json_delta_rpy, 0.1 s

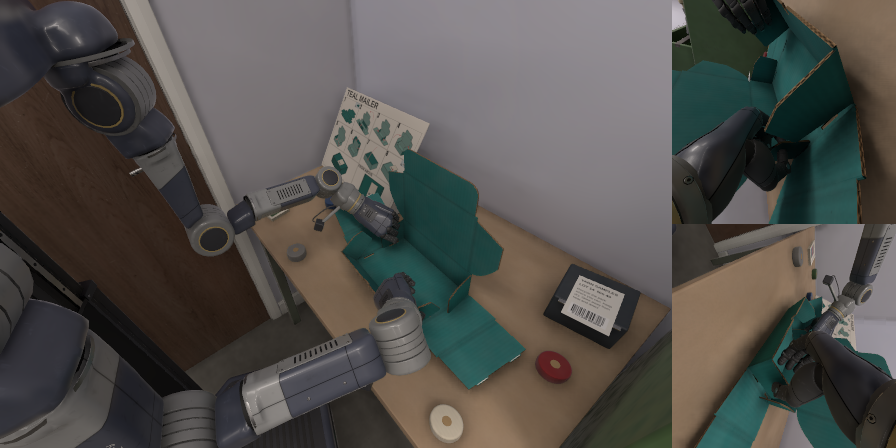R 496 -34 79, 65 19 -74, -35 93 -7, 28, tips 14 25 124, 21 68 125, 4 68 125, -12 69 122, -28 71 109. L 548 219 34, 57 15 -81, -36 93 -8, 0, tips 14 -37 106, 20 -51 107, 6 -46 60, -10 -43 56, -22 -42 51. Base. Camera 330 -367 649, 9 74 -66, 97 -22 -12

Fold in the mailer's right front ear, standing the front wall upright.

{"right": {"grip": 0.27}}
